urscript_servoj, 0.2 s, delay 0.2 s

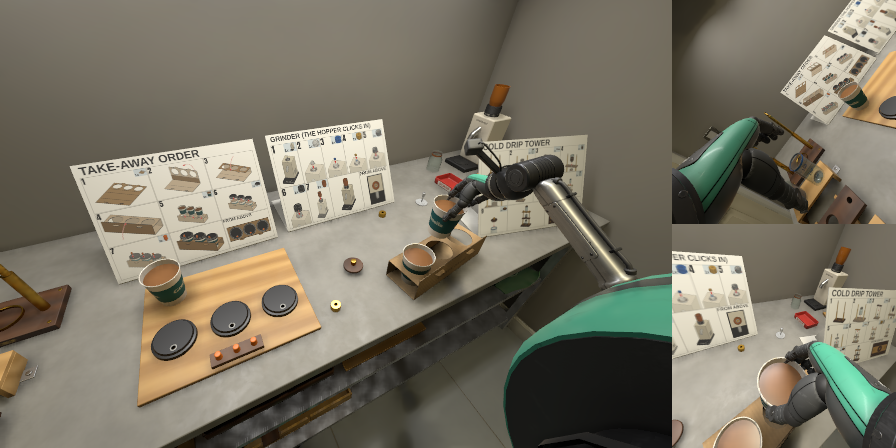R joints -10 51 34 107 45 -70 51, 458 -539 196, 32 27 -91, 64 -77 -1, 69, tips 15 9 125, 20 94 126, 4 92 125, -12 91 122, -27 93 108. L joints -22 39 44 130 69 -57 -26, 422 403 245, 47 3 -88, -83 35 -43, 96, tips 15 10 124, 21 -104 125, 4 -104 125, -12 -105 122, -28 -102 104. Torso joints 290. Base. Head -26 36. Camera 113 -40 576, 68 -36 -64, -44 -90 3
servoj([-0.1661, 0.8841, 0.5896, 1.8613, 0.7924, -1.2271, 0.8911]) # right
rq_move(72) # right
set_thumb([0.015, 0.009, 0.125]) # right
set_index([0.020, 0.094, 0.126]) # right
set_middle([0.004, 0.092, 0.125]) # right
set_ring([-0.012, 0.091, 0.122]) # right
set_little([-0.027, 0.093, 0.108]) # right
servoj([-0.3910, 0.6735, 0.7602, 2.2650, 1.2037, -0.9958, -0.4464]) # left
rq_move(0) # left
set_thumb([0.015, 0.010, 0.124]) # left
set_index([0.021, -0.104, 0.125]) # left
set_middle([0.004, -0.104, 0.125]) # left
set_ring([-0.012, -0.105, 0.122]) # left
set_little([-0.028, -0.102, 0.104]) # left
set_torso([0.290])
set_base([0.000, 0.000, 0.0000])
set_head([-0.4621, 0.6217])

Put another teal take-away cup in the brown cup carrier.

servoj([-0.2121, 0.8364, 0.6157, 1.8603, 0.7612, -1.2011, 0.8753]) # right
rq_move(111) # right
set_thumb([0.017, 0.040, 0.120]) # right
set_index([0.020, 0.077, 0.127]) # right
set_middle([0.004, 0.081, 0.124]) # right
set_little([-0.027, 0.094, 0.108]) # right
servoj([-0.3918, 0.6730, 0.7610, 2.2657, 1.2033, -0.9958, -0.4467]) # left
set_little([-0.028, -0.103, 0.103]) # left
set_base([0.000, 0.000, -0.0001])
set_head([-0.4610, 0.6219])
